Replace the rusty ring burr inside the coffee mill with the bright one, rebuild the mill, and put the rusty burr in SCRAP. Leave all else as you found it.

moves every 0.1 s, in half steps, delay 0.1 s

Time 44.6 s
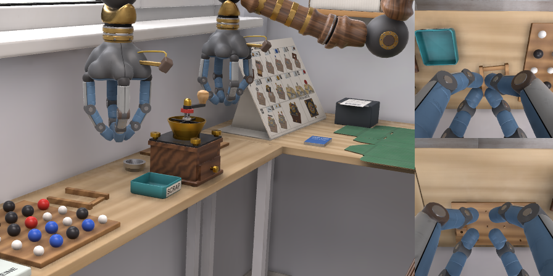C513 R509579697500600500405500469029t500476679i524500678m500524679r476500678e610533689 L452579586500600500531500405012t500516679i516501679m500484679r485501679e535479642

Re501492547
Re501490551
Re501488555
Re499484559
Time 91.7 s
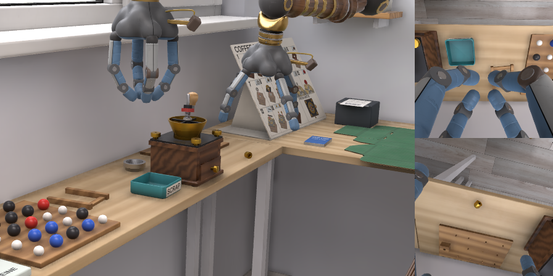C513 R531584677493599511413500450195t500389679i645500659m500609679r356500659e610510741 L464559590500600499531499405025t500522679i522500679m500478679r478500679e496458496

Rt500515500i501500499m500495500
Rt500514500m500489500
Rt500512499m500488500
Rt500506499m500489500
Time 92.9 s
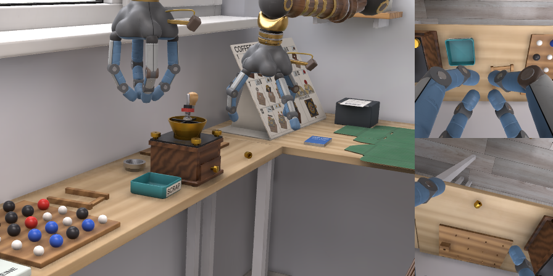C513 R531584677493599511413500450133t500418679i646500658m500572679r354500657e610510741 L464559590500600499531499405025t500522679i522500679m500478679r478500679e496458496

Rt500508500m500488500
Rt500509500m500488500
Rt500508500m500488500
Rt500511500m500488500
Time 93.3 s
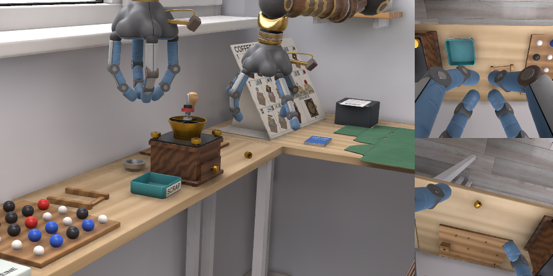C513 R531584677493599511413500450109t500429679i646500658m500558679r354500657e610510741 L464559590500600499531499405025t500522679i522500679m500478679r478500679e496458496

Rt500512500m500488499
Rt500512500m500488495
Rt500512500m500488491
Rt500512500m500489489
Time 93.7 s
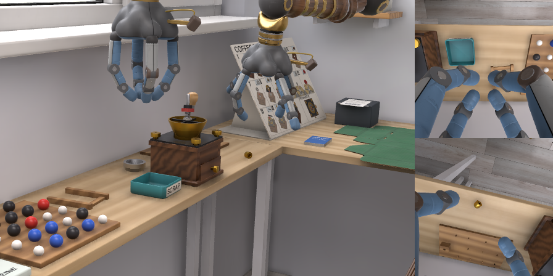C513 R531584677493599511413500450080t500443679i646500658m500543674r354500657e610510741 L464559590500600499531499405025t500522679i522500679m500478679r478500679e496458496

Rt500513498m500488488
Rt500513492m500489492
Rt500512489m500491496
Rt500510488m500497499
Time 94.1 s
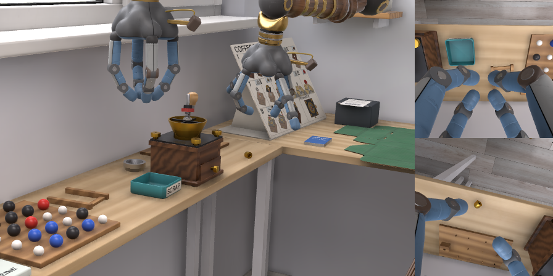C513 R531584677493599511413500450047t500461670i646500658m500528663r354500657e610510741 L464559590500600499531499405025t500522679i522500679m500478679r478500679e496458496

Rt500512491m500497500
Rt500510495
Rt500506499m500498499
Rt500495503i498500502m500495498r502500502
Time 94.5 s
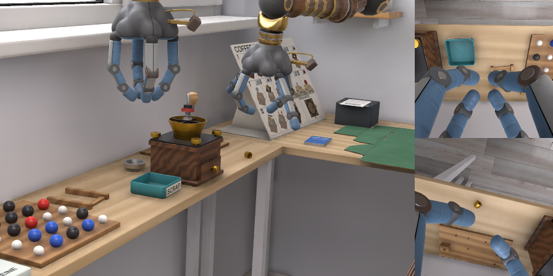C513 R531584677493599511413500450035t500472664i646500658m500527663r354500657e610510741 L464559590500600499531499405025t500522679i522500679m500478679r478500679e496458496

Rt500494501i501500500m500500499r500501500
Rt500499498m500501500
Rt500506497r499500499
hold
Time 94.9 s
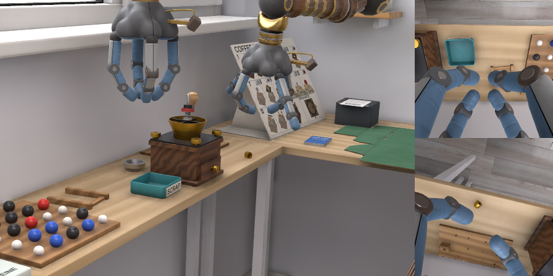C513 R531584677493599511413500450037t500469663i646500658m500526662r354500658e610510741 L464559590500600499531499405025t500522679i522500679m500478679r478500679e496458496

hold
hold
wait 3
R495528511
R489556524
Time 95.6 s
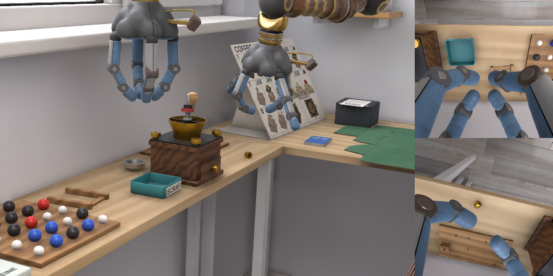C513 R531585677493599511413500450034t500473663i645500658m500527662r354500657e610510741 L464559590500600499531500405025t500522679i522500679m500478679r478500679e496458496

R484572530
R483576532501500503500
R487566527
R491550520
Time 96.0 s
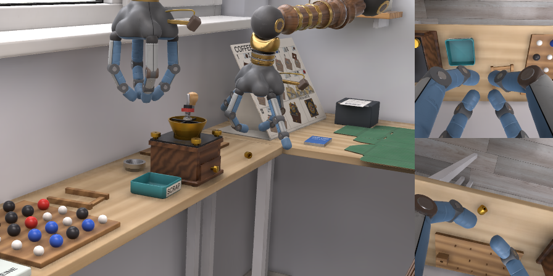C513 R526603684493599512413500450034t500473663i645500658m500527662r354500657e610511740 L464559590500600499531499405025t500522679i522500679m500478679r478500679e496458496

R495528511
hold
hold
hold
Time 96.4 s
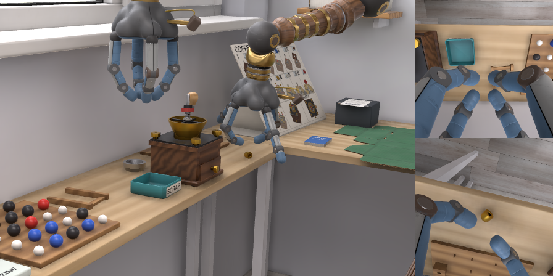C513 R525607686493599512413500450034t500473663i645500658m500527662r354500657e610512740 L464559590500600499531500405025t500522679i522500679m500478679r478500679e496458496

R503514499500492500500
R501530498500484500500
R501530498
R502526501500496500500
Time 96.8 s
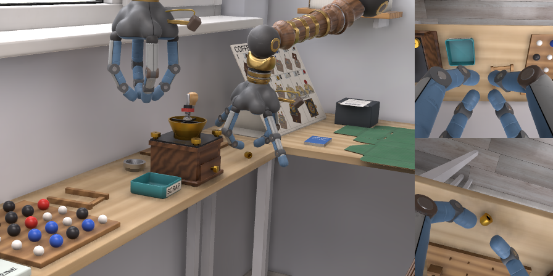C513 R525612685492599512417500444034t500473663i645500658m500527662r354500657e609511740 L464559590500600499531499405025t500522679i522500679m500478679r478500679e496458496

R502524501
R503522499
R503514499
hold
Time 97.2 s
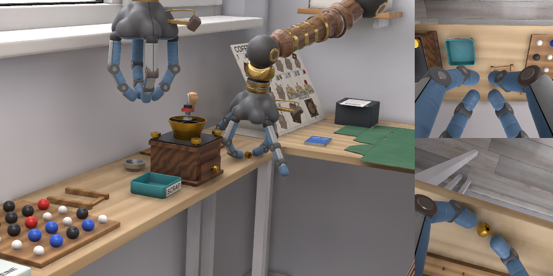C513 R525616685492599512418500443033t500474662i645500658m500527662r354500657e608512738 L464559590500600499531499405025t500522679i522500679m500478679r478500679e496458496

hold
Rt500504501m500496501
hold
Rt500504501
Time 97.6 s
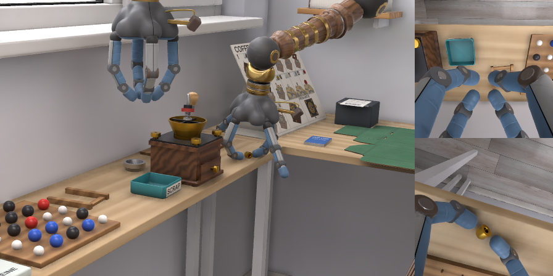C513 R525616685492599511418500443026t500477662i645500658m500523662r354500657e608512738 L464559590500600499531500405025t500522679i522500679m500478679r478500679e496458496

Rt500504500m500496500
Rt500504500m500496500
Rt500504500m500496500
Rt500504501m500496501
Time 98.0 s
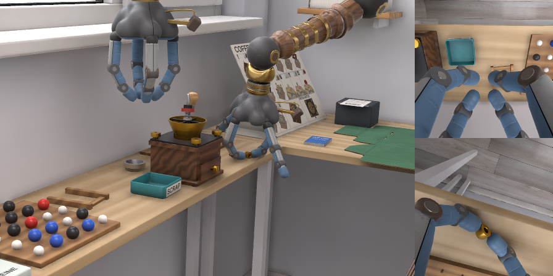C513 R525616685492599511418500443018t500482662i645500658m500519662r354500657e608512738 L464559590500600499531499405025t500522679i522500679m500478679r478500679e496458496

Rt500504501m500496501
Rt500504501m501496501
Rt500500499i500500499m501499498r501500501
Rt500501497i498500502m501496496r505500504
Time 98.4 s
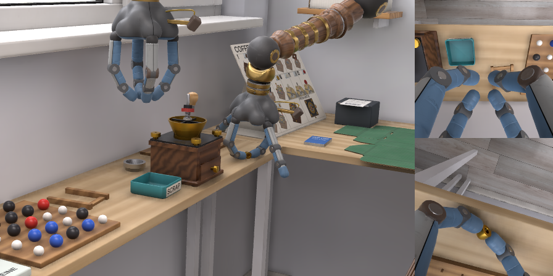C513 R525616685492599511418500443013t500485663i645500658m499517663r354500657e608512738 L464559590500600499531500405025t500522679i522500679m500478679r478500679e496458496

Rt500503496i493500506m501493494r507500506
Ri492500507r508500506
Rt500502499i491500507m500497498r508500506
Rt500501500m499499500r508500506
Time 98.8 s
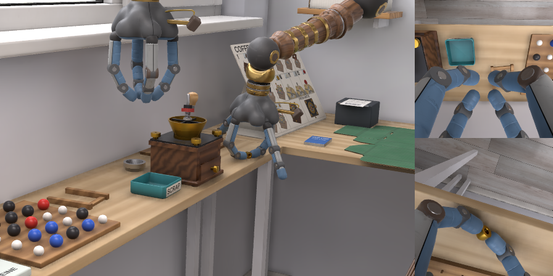C513 R525616685492599512418500443012t500484661i636500666m500516661r362500664e608512738 L464559590500600499531499405025t500522679i522500679m500478679r478500679e496458496

Ri499500501r508500505
Rr508500505
Ri504500497m500498499
hold
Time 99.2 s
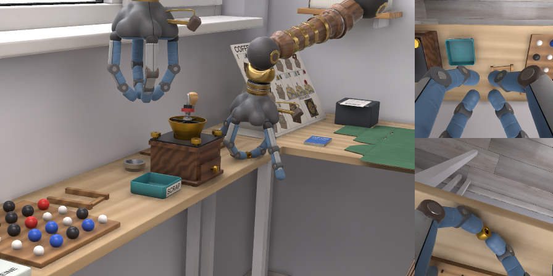C513 R525616685492599512418500443013t500484662i634500667m500517662r372500670e608512738 L464559590500600499531499405025t500522679i522500679m500478679r478500679e496458496

hold
R499500502
hold
hold
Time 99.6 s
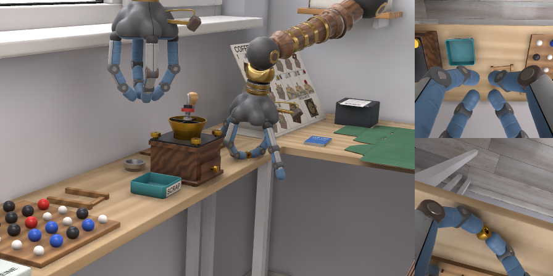C513 R525616685492599512418500443013t500484662i636500666m500517662r372500670e608512738 L464559590500600499531499405025t500522679i522500679m500478679r478500679e496458496

hold
R502484501
R502472501504502502500
R502478501515504509500
R501490498527506517500
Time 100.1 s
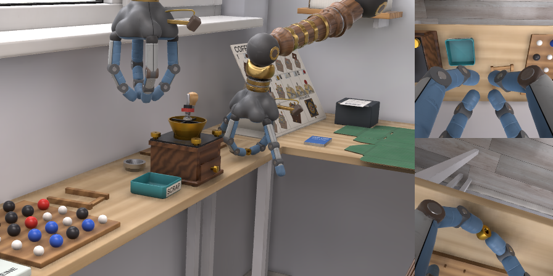C513 R525613686491599515417500444014t500484662i636500666m500517662r372500671e608512739 L464559590500600499531499405025t500522679i522500679m500478679r478500679e496458496

R500494496532508521500t500502499i499500501m499497498
R501496498535508520500i498500502m499496498r503500502
R501498498536506521500t500503498i496500503m500495497r506500504
R501500498536502521500i496500503m500494497r507500504
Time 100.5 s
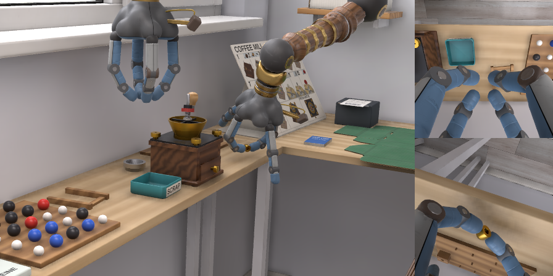C513 R524611686476588542414500449013t500484662i633500668m499517662r374500672e606516732 L464559590500600499531499405025t500522679i522500679m500478679r478500679e496458496

R503500499536500521500t500504497i497500502m500494496r508500504
R503502499536500521500m500494496
R503502497536500521500t500505497i498500501r505500502
R503500497536500521500i498500501
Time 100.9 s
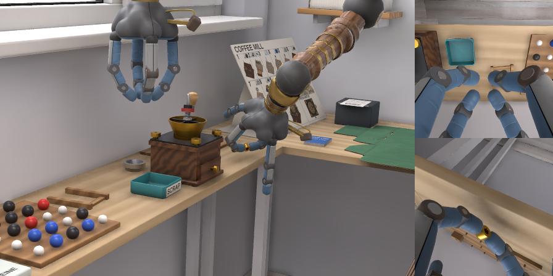C513 R524611687465571561414500449012t500484662i630500670m499516662r382500676e601521723 L464559590500600499531499405025t500522679i522500679m500478679r478500679e496458496

R503500497535500520500i497500502e490526440
R503502499535500520500i496500502
R504502500535500520500
R504502500535500520500
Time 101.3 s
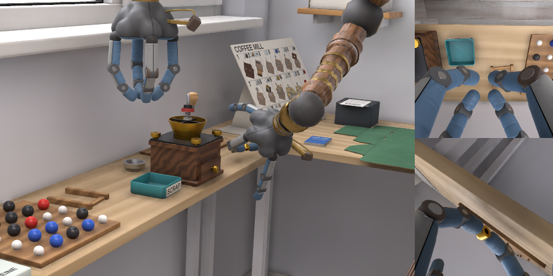C513 R523610687454543578414500450012t500485662i625500673m499516662r384500676e599526709 L464559590500600499531499405025t500522679i522500679m500478679r478500679e496458496

R503502499536500521500i496500502m500493496
R503502499535500520500t500504498i495500502
R503502499531500519500e514522418
R502502501530500516500i496500502e528522411
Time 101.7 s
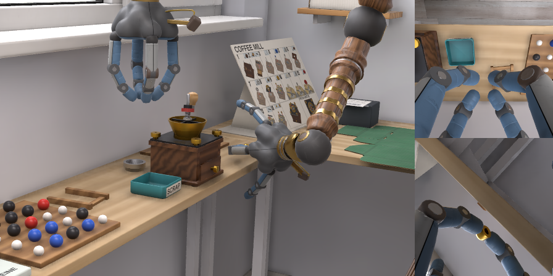C513 R523610687450516585414500450012t500485662i621500675m499516662r384500676e600531692 L464559590500600499531499405025t500522679i522500679m500478679r478500679e496458496

R504506500523500513500t500504497i495500502e527518418
R504512500512498508500e519510440
R504516502504498502500e510504460
R501518503e502502472
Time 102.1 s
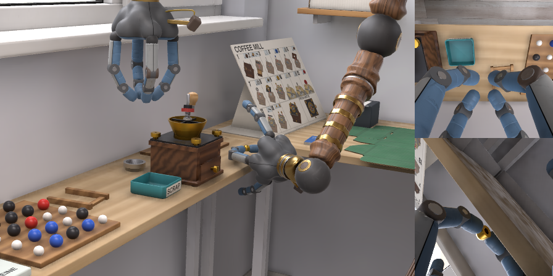C513 R523611687450500587413500450012t500485662i616500677m499516662r384500676e604534678 L464559590500600499531500405025t500522679i522500679m500478679r478500679e496458496

R502514501t500503498m500495497r501500501
Rt500501499i501500499m500497498r499500500
R502500501i506500497m500498498r495500498
Rt500502499i508500497m501497498r493500497
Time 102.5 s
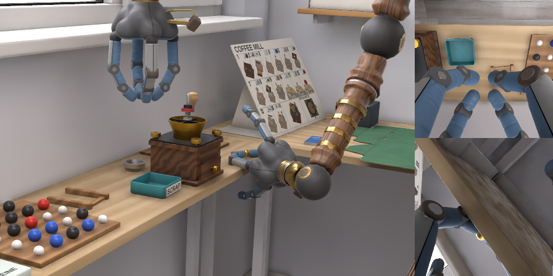C513 R523614687450500586414500450013t500484662i617500676m499517662r383500676e604534676 L464559590500600499531500405025t500522679i522500679m500478679r478500679e496458496

Rt500503498i506500498m501496497r495500497
Rt500501499i499500500m500498499r500500499
Rt500499500i495500502m499500500r504500502
Ri495500502m500501500
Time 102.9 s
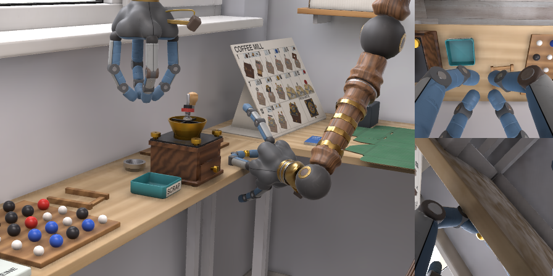C513 R523614687449501586414500449014t500484662i620500675m499517662r380500675e604534676 L464559590500600499531500405025t500522679i522500679m500478679r478500679e496458496

Rt500498500m500502500
Rt500498500m501503500
Rt500497500m501503500
Rt500490500i511500494m501509500r489500494
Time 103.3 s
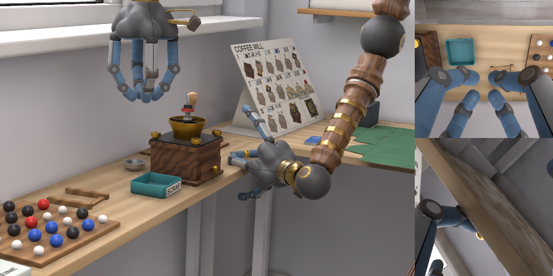C513 R523614687449501586414500449018t500481662i618500676m499519662r382500676e604534676 L464559590500600499531500405025t500522679i522500679m500478679r478500679e496458496

Rt500489500i517500490m501510500r483500490
Rt500490500i517500490m502510500r481500489
Rt500494501i515500490m502507501r484500489
Rt500498500i514500489r487500489
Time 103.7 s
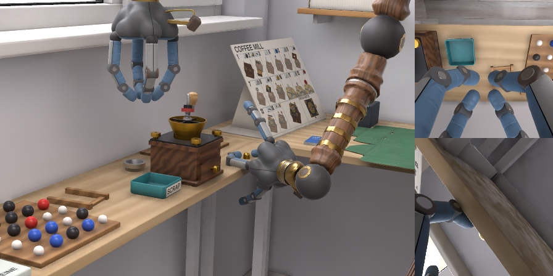C513 R523614687450501586414500450040t500470663i635500666m500529662r363500665e604534676 L464559590500600499531500405025t500522679i522500679m500478679r478500679e496458496

Rt500503499i509500493m501497499r493500494
Rt500506498i500500501m500492497r502500501
Rt500507497i493500505m500490495r508500506
Ri492500506m500492497r508500506
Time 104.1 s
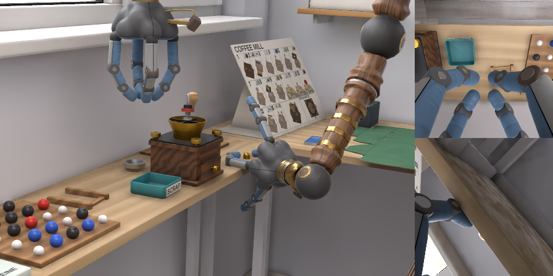C513 R523614687450501586414500450031t500474661i641500662m499524660r360500662e604534676 L464559590500600499531500405025t500522679i522500679m500478679r478500679e496458496

R503498503500500500500t500503499i492500506r508500506
R500496504495500496500t500502500i492500505r508500505
R503496503492500494500i492500505r508500505
R504496502491500496500t500499501i492500505m501502502r508500505
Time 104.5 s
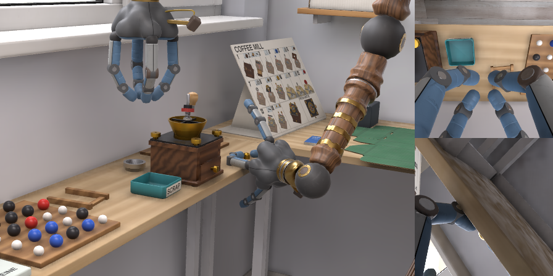C513 R523614687450505586414500450023t500478660i630500669m500520659r370500669e606534679 L464559590500600499531500405025t500522679i522500679m500478679r478500679e496458496

R502496501491500496500t500496503i513500491m500507504r484500489
R501496503492500494500i514500490
R504498502493500497500t500497502i515500489
R504498502496500498500i508500493m500502501
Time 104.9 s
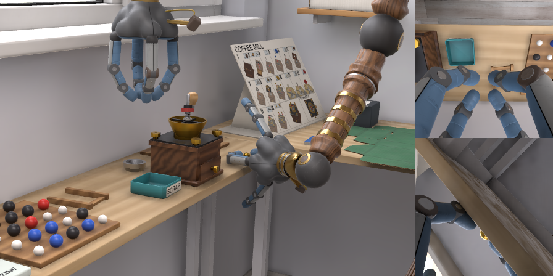C513 R523614687450512586414500449033t500474663i641500661m500526662r356500659e606533686 L464559590500600499531500405025t500522679i522500679m500478679r478500679e496458496

hold
hold
hold
R502498501496500498500
